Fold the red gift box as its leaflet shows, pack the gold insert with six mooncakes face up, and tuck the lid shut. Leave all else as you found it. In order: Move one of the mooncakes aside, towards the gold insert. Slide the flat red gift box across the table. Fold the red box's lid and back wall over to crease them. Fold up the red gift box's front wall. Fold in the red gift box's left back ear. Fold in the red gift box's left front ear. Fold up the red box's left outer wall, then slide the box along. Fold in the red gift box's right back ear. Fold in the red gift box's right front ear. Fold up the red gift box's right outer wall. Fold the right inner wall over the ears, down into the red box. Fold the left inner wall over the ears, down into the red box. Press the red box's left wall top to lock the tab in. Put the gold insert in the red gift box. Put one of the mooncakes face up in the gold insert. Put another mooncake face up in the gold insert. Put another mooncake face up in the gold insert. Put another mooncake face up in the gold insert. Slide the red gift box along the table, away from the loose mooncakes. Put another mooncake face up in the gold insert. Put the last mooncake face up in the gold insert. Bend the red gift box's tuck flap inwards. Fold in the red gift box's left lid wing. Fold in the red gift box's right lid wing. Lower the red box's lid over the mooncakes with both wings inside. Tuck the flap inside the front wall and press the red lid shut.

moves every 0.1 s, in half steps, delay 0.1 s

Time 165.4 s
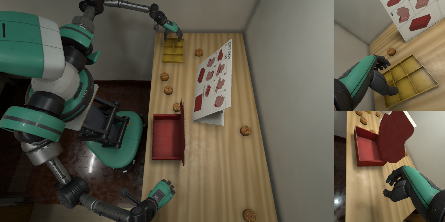C567 R486710245500600500567500574020t515529624i521564625m504564625r487565622l473567609e398693242 L502718475500600501400500506072t515497625i521410625m504410625r487410622l473409609e395652478

Li500499500
Lt500503500i500495500m500498500r500505499
Lt500509500i501493501m501493500r500524492l501515502
Lt501513499i502488499m502488500r502545471l505542492
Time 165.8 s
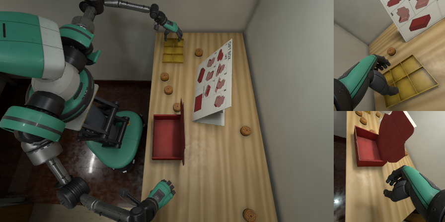C567 R486711245500600500567500574020t515529624i521564625m504564625r487565622l473567609e398693242 L502718475500600501400500506073t515497625i521408625m504409625r487411621l473409609e395652478

Lt501512499i502489499m502487500r503542456l507551466
Lr503522456l503532451
Lt500503499l501508463
hold
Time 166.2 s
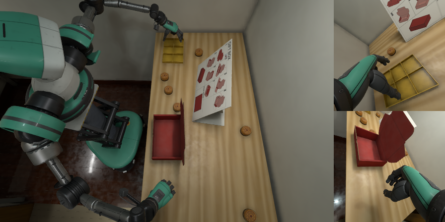C567 R486711245500600500567500574020t515529624i521564625m504564625r487565622l473567609e398693242 L502718475500600501400500506096t515511623i523395624m506395626r490460577l479463578e395652478

hold
L496528500t500491501i500508501m500504499r500500498l500499496
L493550501499498502500t500485501i500514501m500509499l500499497
L493546501t500484501i500515501m500512500
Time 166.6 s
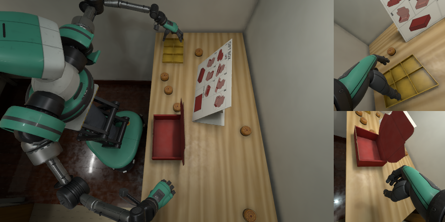C567 R486711245500600500567500574020t515529624i521564625m504564625r487565622l473567609e398693242 L501720475501600501400501506096t515510623i524397625m506395625r490459567l479462562e395652478

Lt500487500i500512500m500513500
Lt500487500i500512500m500513500
Lt500486500i500512500m500512500
Lt500487500i500512500m500512500
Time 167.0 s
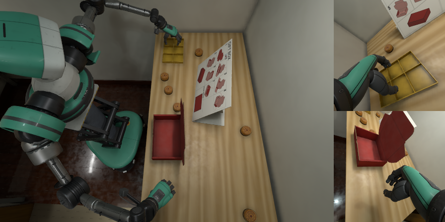C567 R486711245500600500567500574020t515529624i521564625m504564625r487565622l473567609e398693242 L501726475500600500400500505063t515491624i523415625m506412625r490459566l479461560e396652478

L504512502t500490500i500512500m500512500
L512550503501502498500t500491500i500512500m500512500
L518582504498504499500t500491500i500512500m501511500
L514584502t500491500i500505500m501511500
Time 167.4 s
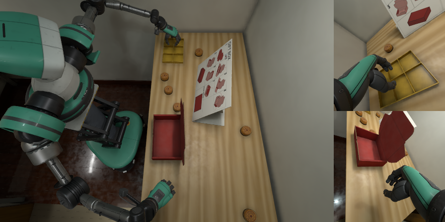C567 R486710245500600500567500574020t515529624i521564625m504564625r487565622l473567609e398693242 L502729476500600500400500506033t515477624i524431626m506427625r490459566l479461560e398653478

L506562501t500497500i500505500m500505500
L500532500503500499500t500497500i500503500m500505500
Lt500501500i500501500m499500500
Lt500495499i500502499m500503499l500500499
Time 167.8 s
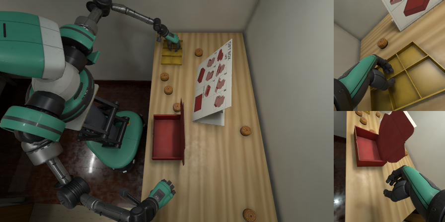C567 R486711245500600500567500574020t515529624i521564625m504564625r487565622l473567609e398693242 L503742476500600500400500507018t515470624i524438626m506436625r490459566l479461560e405654477

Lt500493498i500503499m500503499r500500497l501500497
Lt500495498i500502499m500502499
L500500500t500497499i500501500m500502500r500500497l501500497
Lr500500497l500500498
